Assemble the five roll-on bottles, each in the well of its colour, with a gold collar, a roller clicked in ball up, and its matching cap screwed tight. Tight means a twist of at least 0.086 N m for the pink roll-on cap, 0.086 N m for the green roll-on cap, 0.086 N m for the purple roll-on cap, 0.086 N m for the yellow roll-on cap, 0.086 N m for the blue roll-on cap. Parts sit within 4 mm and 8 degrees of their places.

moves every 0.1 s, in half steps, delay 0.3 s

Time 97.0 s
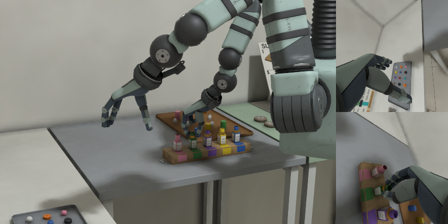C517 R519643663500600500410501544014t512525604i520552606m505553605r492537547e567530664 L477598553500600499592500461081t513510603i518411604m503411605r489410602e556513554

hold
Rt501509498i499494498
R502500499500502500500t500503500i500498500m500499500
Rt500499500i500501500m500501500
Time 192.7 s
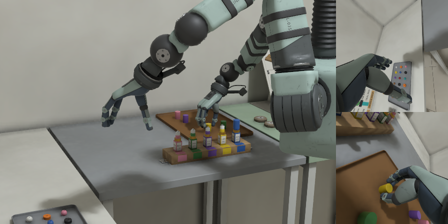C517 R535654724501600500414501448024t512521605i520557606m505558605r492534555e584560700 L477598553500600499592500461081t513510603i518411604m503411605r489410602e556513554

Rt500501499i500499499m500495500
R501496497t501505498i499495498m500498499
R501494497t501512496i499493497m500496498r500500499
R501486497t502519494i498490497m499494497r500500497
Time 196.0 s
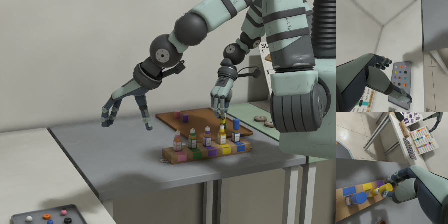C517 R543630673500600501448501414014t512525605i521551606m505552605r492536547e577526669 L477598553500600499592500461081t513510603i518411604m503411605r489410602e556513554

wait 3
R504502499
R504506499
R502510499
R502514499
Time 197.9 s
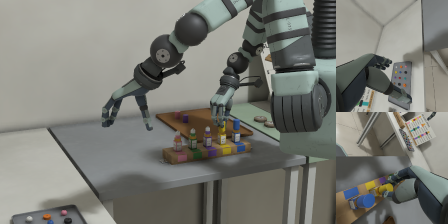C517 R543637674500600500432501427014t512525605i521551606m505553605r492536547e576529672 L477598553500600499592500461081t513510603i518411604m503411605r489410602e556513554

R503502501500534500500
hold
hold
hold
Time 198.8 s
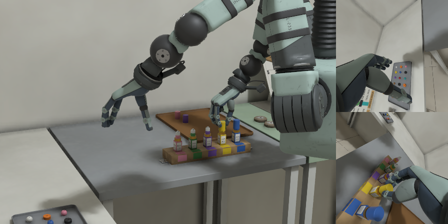C517 R543637674501600500405501468014t512525605i520550606m505552605r492536547e579525669 L477598553500600499592500461081t513510603i518411604m503411605r489410602e555513554

R502498499i500501500m500502500
R502486499t500496500i499505500m500506500
R502472499t500493499i500510499m500507500r500499504
R499468509t500495499i500508499m500505500r500498505
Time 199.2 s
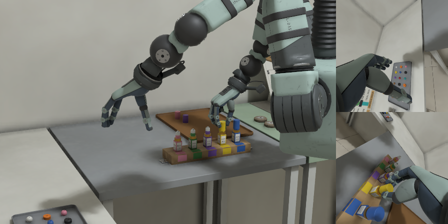C517 R543637674501600500405501469017t512523605i520552606m505554605r492536547e579525669 L477598553500600499592500461081t513510603i518411604m503411605r489410602e555513554

R494470525500502500500t500498499i500504499m500502500r500498506
R481478555500506500500r500499505
R470486584500508500500t501500500i500501500m501501500
R463492603498508501500i500501500r500500502
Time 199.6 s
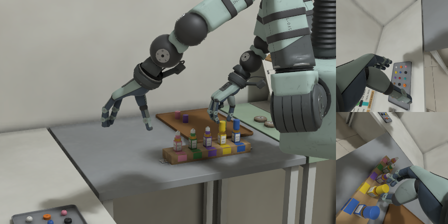C517 R543633675501600500405501469029t512518604i520560606m505560605r492535550e581523666 L477598553500600499592500461081t513510603i518411604m503411605r489410602e556513554

R463498608500508500500
R463502608501508502500
R462504606501510502500
R462508606500510500500
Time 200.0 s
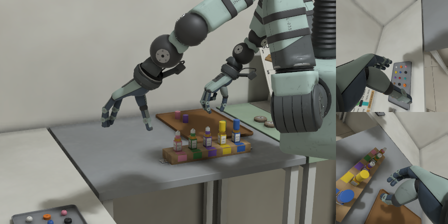C517 R537629690501600500404501474031t513518604i520561605m505561605r492534555e582525671 L477598553500600499592500461081t513510603i518411604m503411605r489410602e555513554

R462512606502508499500
R462516606503508501500
R460520606501508502500
R461526604501510502500
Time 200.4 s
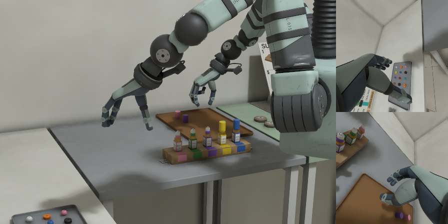C517 R529631714501600499402501480031t513518604i520561605m506561605r492534555e581535683 L477598553500600499592500461081t513510603i518411604m503411605r489410602e556513554

R464532599503510501500
R470538580503506501500
R479540558503504501500
R490532533503504501500
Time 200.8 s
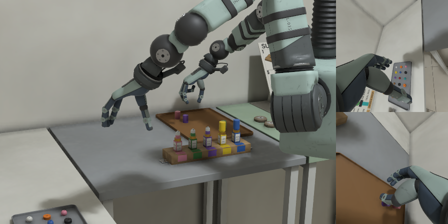C517 R521636736501600499401501486031t513518604i520561605m506561605r492534555e580554695 L477598553500600499592500461081t513510603i518411604m503411605r489410602e556513554

R496522514
R498510501
hold
hold
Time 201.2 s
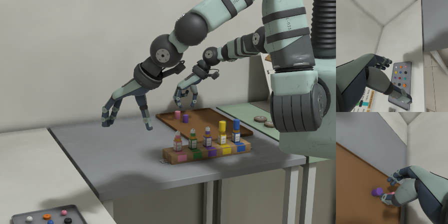C517 R516644750502600499401501490031t513518604i520561605m506561605r492534555e580575702 L477598554500600499592500461081t513510603i518411604m503411605r489410602e556513554

hold
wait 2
R502496493
hold
hold
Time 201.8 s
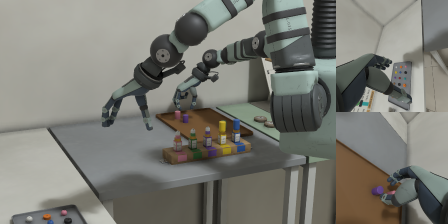C517 R516646751501600500401501490031t513518604i520561605m506561605r492534555e580578702 L477598553500600499592500461081t513510603i518411604m503411605r489410602e556513554

hold
R501508496
R501520496500498500500
R503532497
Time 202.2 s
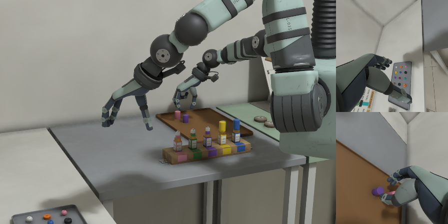C517 R516646750501600500401501490031t513518604i520561605m506561605r492534555e580577702 L477598553500600499592500461081t513510603i518411604m503411605r489410602e556513554

R504536499500498500500
R503528497
R502516495t500501500i500498500m500498500
R501504496501502502500t500504500i500495500m500495500
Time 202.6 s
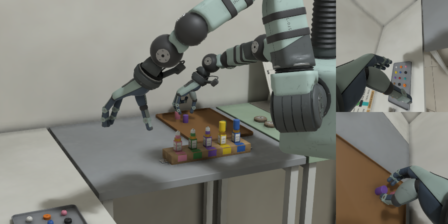C517 R516651750501600500401501489031t513518604i520561605m506561605r492534555e579581702 L477598553500600499592500461081t513510603i518411604m503411605r489410602e556513554

hold
R502498495500502500500t500504500i500495500m500495500
Rt500503500i500495500m500495500
Rt500503500i500495500m500495500
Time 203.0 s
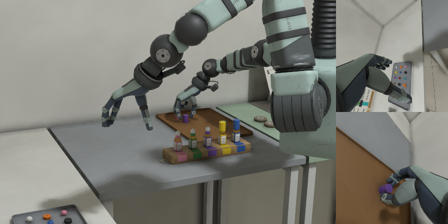C517 R516655750501600500401501489026t513520604i520559605m506558605r492534555e579585702 L477598553500600499592500461081t513510603i518411604m503411605r489410602e556513554

R501496497t499503500i500495500m500495500
R501494497t499501500i500495500m500499500
R501492496t500499500i500495500
R502486495t500503499i500499499m499498499
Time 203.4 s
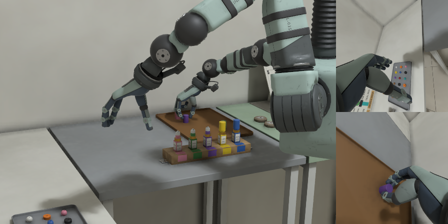C517 R516655750501600500401501490018t513523604i520553605m506553605r492534555e579585702 L477598553500600499592500461081t513510603i518411604m503411605r489410602e556513554

R502480495t501510498i499497499m499494498r500500499
R503470497t501512497i499497498r500500497
R501464496t501509498
R501470496t501510497i499495498m500495498
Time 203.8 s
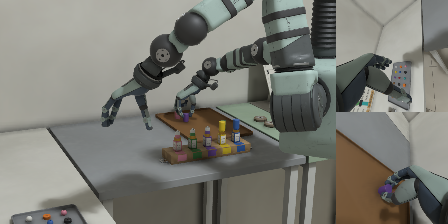C517 R516653750501600500401501490017t512522604i520550605m505552605r492534555e579584702 L477598553500600499592500461081t513510603i518411604m503411605r489410602e556513554

R501478496t501511497m500494497r500500498
Rr500500498
Rr500500498
Rm500494498r500500498
